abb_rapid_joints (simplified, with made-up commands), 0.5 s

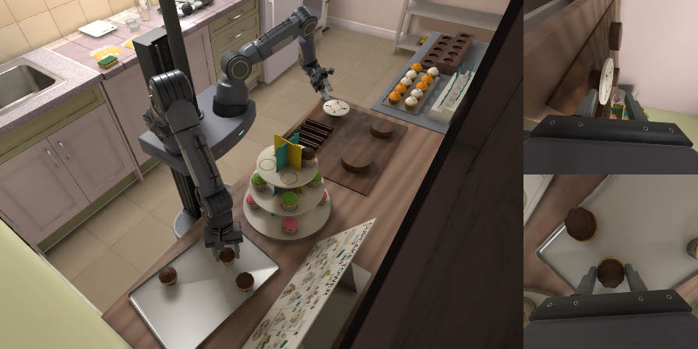R joints 3 41 -28 94 -7 30 27, 491 -411 53, 12 -13 -99, -71 -70 1, 52. L joints 56 54 -32 87 80 101 -71, 351 509 73, 80 -56 -21, 17 -12 98, 52. Torso joints 590. Base. Camera 920 -751 988, -42 53 -73, 81 58 -4
T_ROB_R: MoveAbsJ [3.5,41.3,-28.5,94.4,-7.3,30.4,26.9], v10, fine, tool0;
T_ROB_R: g_MoveTo 51.7;
T_ROB_L: MoveAbsJ [56.4,53.7,-31.5,86.6,80.5,101.0,-71.0], v10, fine, tool0;
T_ROB_L: g_MoveTo 52.0;
Set_torso [590.4];
Set_base [0.0,0.0,0.0];

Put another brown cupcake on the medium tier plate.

T_ROB_R: MoveAbsJ [-11.1,28.3,-33.4,95.4,-11.6,45.6,33.9], v300, fine, tool0;
T_ROB_R: g_MoveTo 51.6;
Set_base [-0.1,0.0,0.0];
